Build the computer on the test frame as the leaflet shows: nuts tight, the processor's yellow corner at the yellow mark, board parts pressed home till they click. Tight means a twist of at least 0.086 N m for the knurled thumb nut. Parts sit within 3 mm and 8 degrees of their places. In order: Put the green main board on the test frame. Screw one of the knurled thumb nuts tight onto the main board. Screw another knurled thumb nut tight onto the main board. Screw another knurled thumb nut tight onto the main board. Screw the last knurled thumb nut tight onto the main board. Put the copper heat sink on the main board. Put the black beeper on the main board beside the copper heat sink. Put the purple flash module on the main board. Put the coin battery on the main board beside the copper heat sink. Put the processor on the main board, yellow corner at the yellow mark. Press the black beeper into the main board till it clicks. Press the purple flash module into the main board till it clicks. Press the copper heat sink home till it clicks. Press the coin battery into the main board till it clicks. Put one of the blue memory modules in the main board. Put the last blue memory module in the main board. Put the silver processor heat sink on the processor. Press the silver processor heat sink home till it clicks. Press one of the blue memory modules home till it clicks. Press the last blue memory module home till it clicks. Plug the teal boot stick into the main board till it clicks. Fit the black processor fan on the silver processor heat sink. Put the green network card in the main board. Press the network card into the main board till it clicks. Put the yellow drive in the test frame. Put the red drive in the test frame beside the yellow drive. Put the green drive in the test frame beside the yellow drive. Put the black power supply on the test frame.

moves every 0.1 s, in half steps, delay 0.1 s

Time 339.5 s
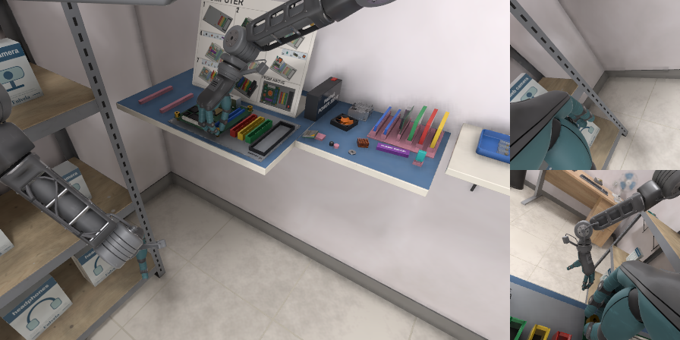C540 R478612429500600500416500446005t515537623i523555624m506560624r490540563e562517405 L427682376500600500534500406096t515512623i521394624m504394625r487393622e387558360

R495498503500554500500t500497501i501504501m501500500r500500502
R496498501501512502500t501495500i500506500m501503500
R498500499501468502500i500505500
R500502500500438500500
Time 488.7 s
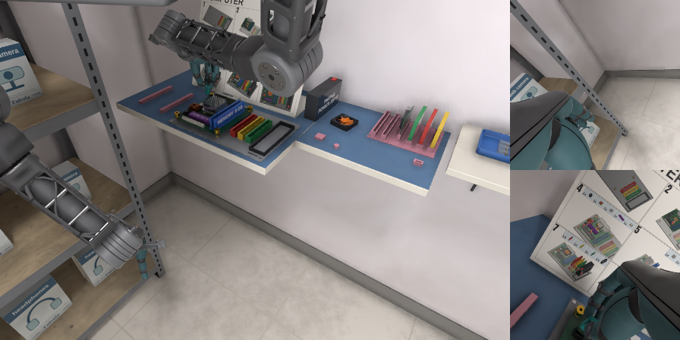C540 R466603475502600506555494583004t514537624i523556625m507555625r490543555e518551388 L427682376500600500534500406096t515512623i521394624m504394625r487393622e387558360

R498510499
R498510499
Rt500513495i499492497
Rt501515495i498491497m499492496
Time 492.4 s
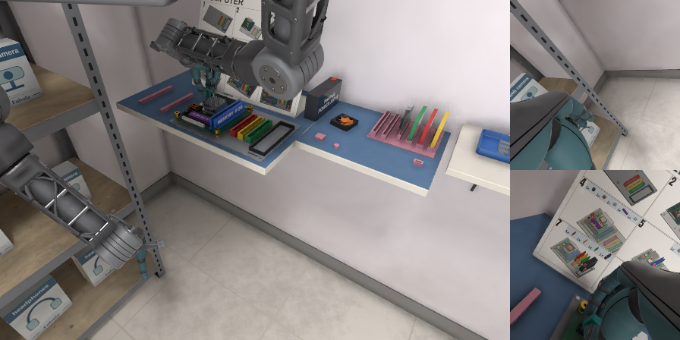C540 R466606475501600508555493583011t514534624i524559625m506560625r490543556e518552387 L427682376500600500534500406096t515512623i521394624m504394625r487393622e387558360

Rr500499505
R500498500i500502500r500499506
R500488500r500499505
R500478500r500499505
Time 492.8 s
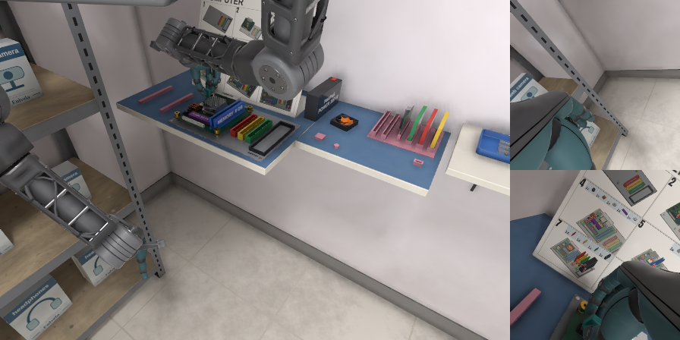C540 R466605475501600508555493583013t515533624i524561625m506561625r490541563e518552387 L427682376500600500534500406096t515512623i521394624m504394625r487393622e387558360

R500468500e509496506
R502466501e510496509
R502476501
R500492500
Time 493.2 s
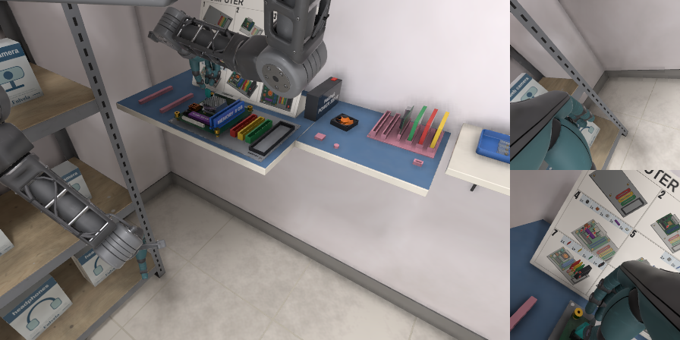C540 R466599475501600508555493583014t515533624i524561625m506561625r490540566e520551388 L427682376500600500534500406096t515512623i521394624m504394625r487393622e387558360

hold
hold
R504510499496508509500t500497500i500502500m500503500
R509520498492516516500
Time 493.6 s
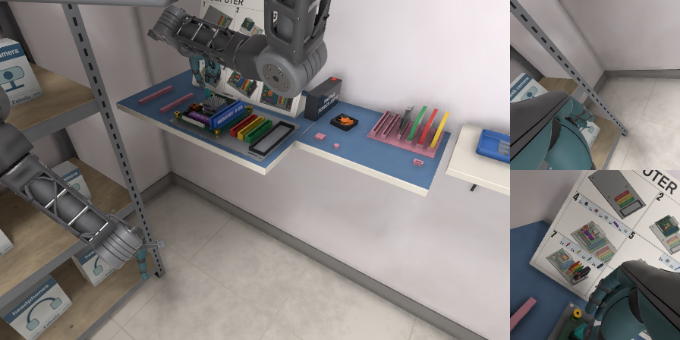C540 R466599475499600507557495582015t515532624i524562625m506562625r490540566e519551388 L427682376500600500534500406096t515512623i521394624m504394625r487393622e387558360

R507530498494512513500
R502530501
R500522500
R500508500500500500500
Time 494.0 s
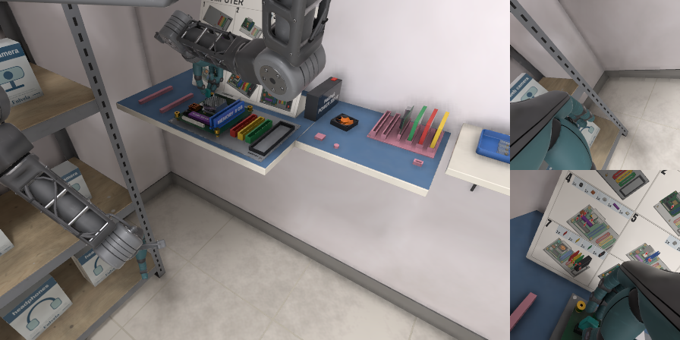C540 R466605475493600505561500579019t514530624i524563625m506564625r490540566e518552386 L427682376500600500534500406096t515512623i521394624m504394625r487393622e387558360

hold
R500500500t501504500i500496500m500495500
hold
Rt500504500m500495500
Rt500503500i499496500m500495500
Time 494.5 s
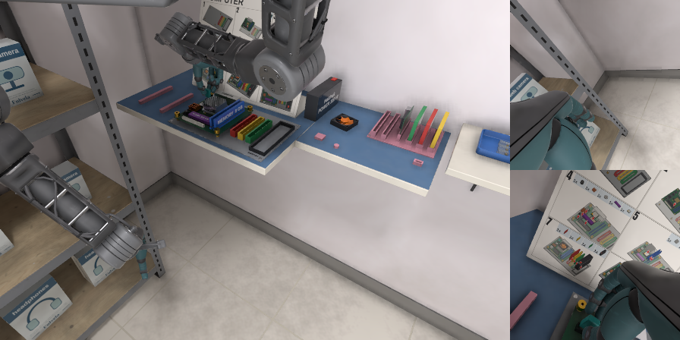C540 R466605474493600505561500579012t515533624i524560625m506560625r490540566e518552386 L427682376500600500534500406096t515512623i521394624m504394625r487393622e387558360

Rt500503500i500496500m500495500
Rt500503501m500495500
Rt500499500i500496500m500500499
Ri500496500
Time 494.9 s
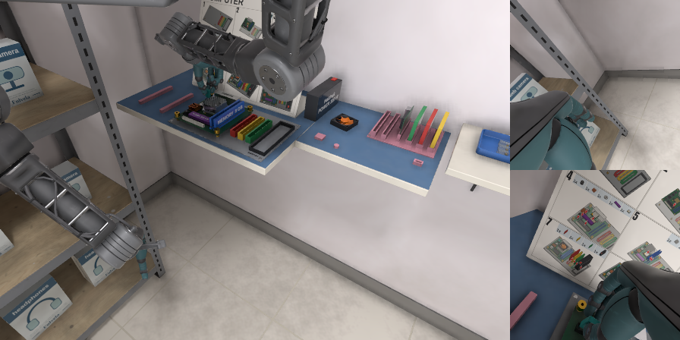C540 R466605475493600505561500579007t515535625i524557625m507556626r490540566e518552386 L427682376500600500534500406096t515512623i521394624m504394625r487393622e387558360

Rt500503499i499500500m500498499
Rt501512497i499498498m500494498r500500499
Rt502519494i498495497m499491497r500500497
Rt503522492i498491496m499489495
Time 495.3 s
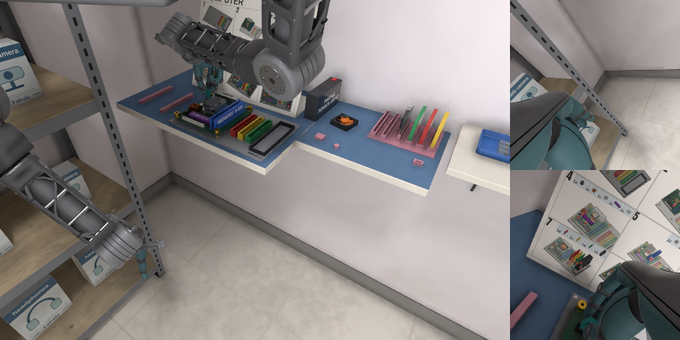C540 R466605475493600505561500579005t515536624i524556625m507556625r490540566e518552386 L427682376500600500534500406096t515512623i521394624m504394625r487393622e387558360

Ri498491497r500500497
Rr500500497
hold
R500492500r500500497
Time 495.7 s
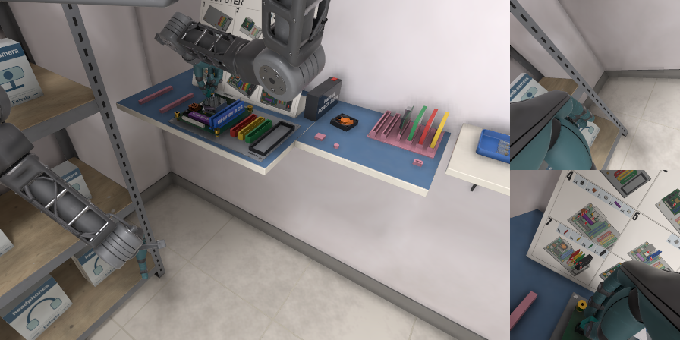C540 R466605475493600505561500579004t515537624i523555625m507556625r490540562e518552386 L427682376500600500534500406096t515512623i521394624m504394625r487393622e387558360

R500486500498500499500
R495482503496496493500t502520493r500501497
R493484504493490486500
R493490502495492488500
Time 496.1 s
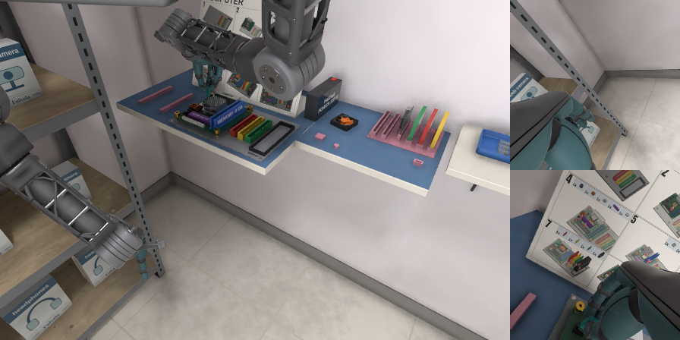C540 R466602475496600503559500580004t515537624i523556625m507555625r490541558e517551388 L427682376500600500534500406096t515512623i521394624m504394625r487393622e387558360

R498496501r500501498
hold
hold
R499504502503500497500
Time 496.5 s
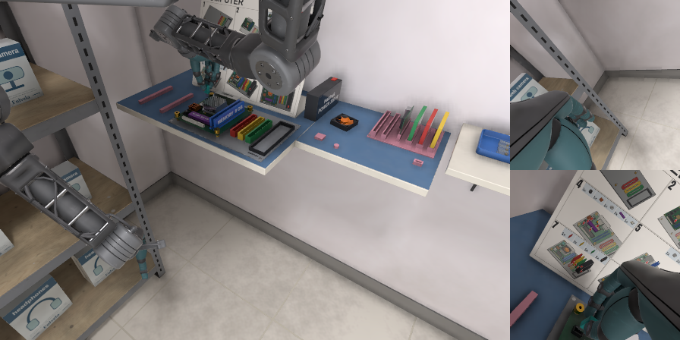C540 R466601475500600501557499582004t515537624i523556625m507555625r490542556e517551389 L427682376500600500534500406096t515512623i521394624m504394625r487393622e387558360

R498510501503498495500
R498512499503498495500
R500510500
R500510500m499489494r500501500
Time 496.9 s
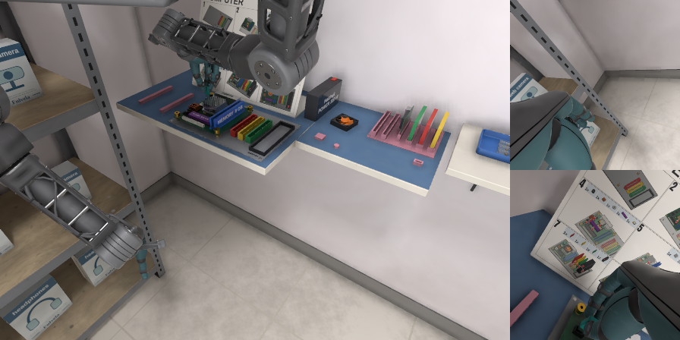C540 R466603475503600503557496582004t515537624i523556625m507555625r490542556e516551389 L427682376500600500534500406096t515512623i521394624m504394625r487393622e387558360

R500510500
R500508500
hold
hold
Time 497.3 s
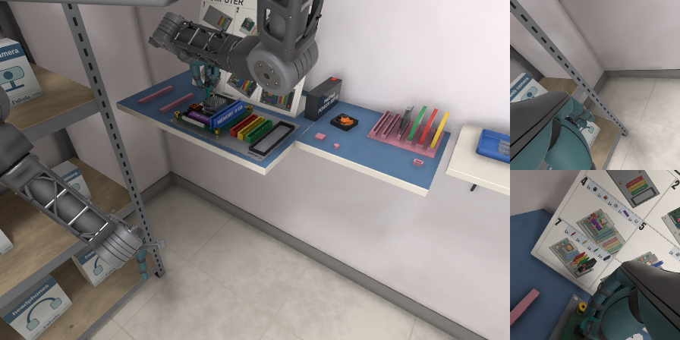C540 R465604475503600503557495582004t515537624i523556625m507555625r490543556e516551389 L427682376500600500534500406096t515512623i521394624m504394625r487393622e387558360

R501512496t502527488i498487495m498485492
R500518492t502529487i497486494m498484492
R500518492t502529486m497484491
Ri497487494
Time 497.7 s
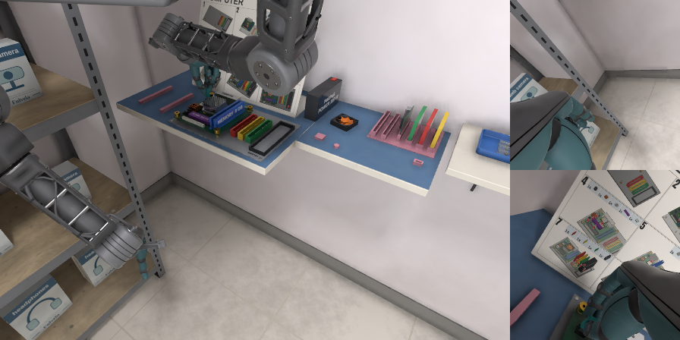C540 R465605475503600504556495582002t514537624i523555625m504555625r490543556e516551389 L427682376500600500534500406096t515512623i521394624m504394625r487393622e387558360

hold
Rt507526488i499493497m503481490
R504514493
R506520491i498495498m502479489
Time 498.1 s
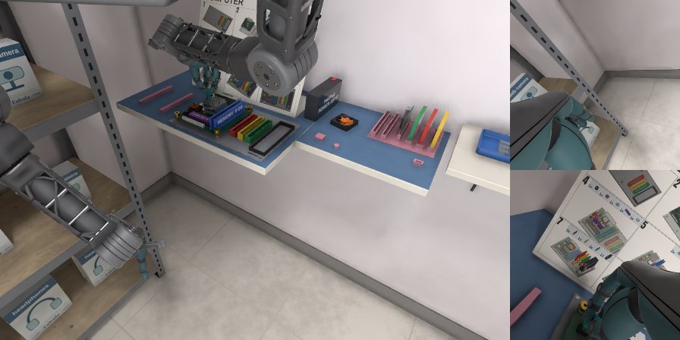C540 R465605475503600504556495583000t513541623i523550623m504557626r490543556e516551388 L427682376500600500534500406096t515512623i521394624m504394625r487393622e387558360

R509526490
hold
R507526489t506526488i498491496m500482491
hold
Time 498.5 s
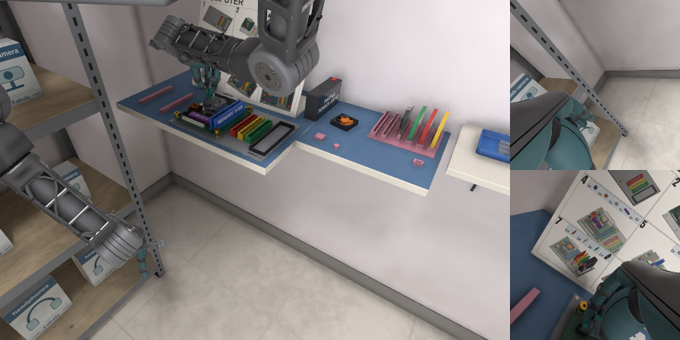C540 R466605475503600505556495583000t512541623i523551623m505558626r490543556e516551388 L427682376500600500534500406096t515512623i521394624m504394625r487393622e387558360

hold
R500518492t506523490i497494497m501482492
R498512493t505519492i497496498m501484493
R495506497t504516493i498497498m499485493
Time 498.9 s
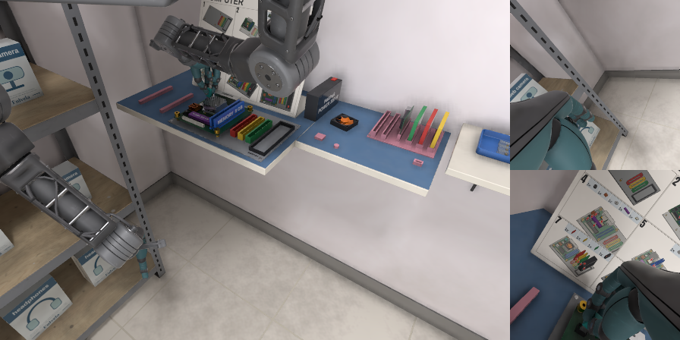C540 R466605475503600504556495582000t512543622i524550623m508560627r490543556e516551388 L427682376500600500534500406096t515512623i521394624m504394625r487393622e387559360

R494502498t505513495i499497499
R494500498t506512496m498485493
Rt504509497i499498499m500489495
Rt501504499i500499500m501496499
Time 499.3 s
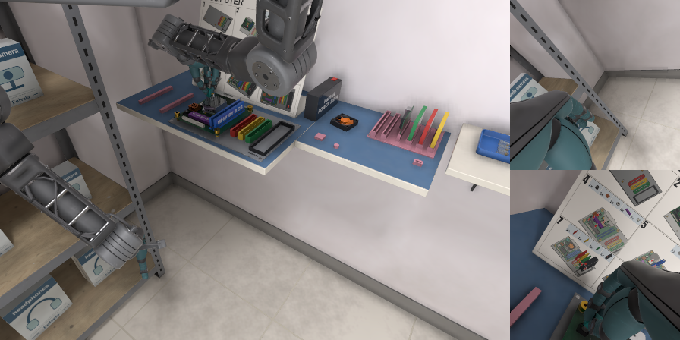C540 R465605475503600503556495582000t512542623i523551624m506560627r490543556e515551389 L427682376500600500534500406096t515512623i521394624m504394625r487393622e387559360

Rt500500499i500501499m500501500
Rt500498500i500503500m500504500
Rt500496500i500505500m500505500
Rt502491501i501510501m500505498r500498504
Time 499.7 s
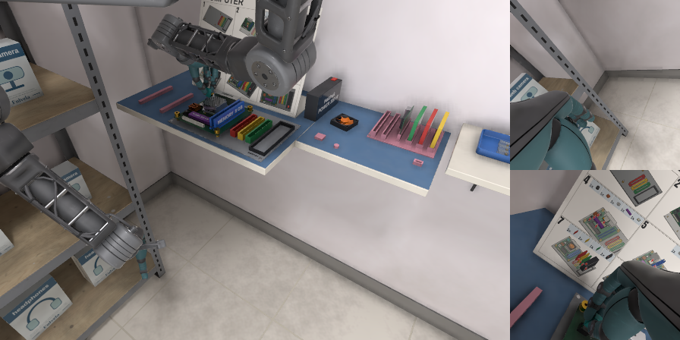C540 R464605475503600503557496582003t511540622i523553623m506563627r490543556e515551389 L427682376500600500534500406096t515512623i521394624m504394625r487393622e387558360

Rt503491501i501512502m500502498r500499505
Rt503493501i500512502m500499498r500499505
Ri500504501r500499505
Ri500499500r500499505
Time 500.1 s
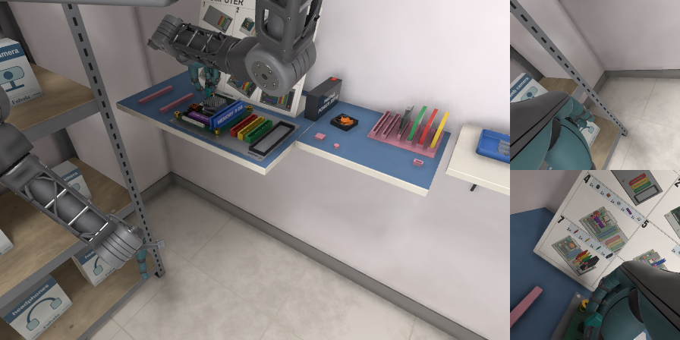C540 R465605475503600503557496582020t514531624i524566625m506565625r490542561e515551389 L427682376500600500534500406096t515512623i521394624m504394625r487393622e387558360

Ri500497500m500499500r500499504
R504496501
R508492502e511498505
hold
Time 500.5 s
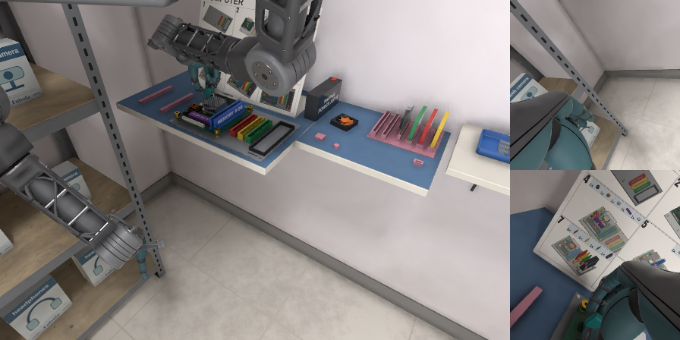C540 R465605475503600503557496582019t515530624i524564625m506564625r490540566e516551389 L427682376500600500534500406096t515512623i521394624m504394625r487393622e387558360

R502498501
hold
hold
R505500495508502510500
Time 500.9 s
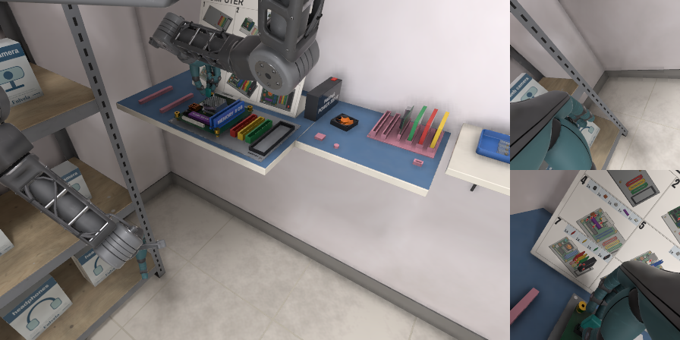C540 R466604475503600503557496582019t515530624i524564625m506564625r490540566e516551389 L427682376500600500534500406096t515512623i521394624m504394625r487393622e386559360

R510500492513502520500
R510502492510500515500
hold
hold
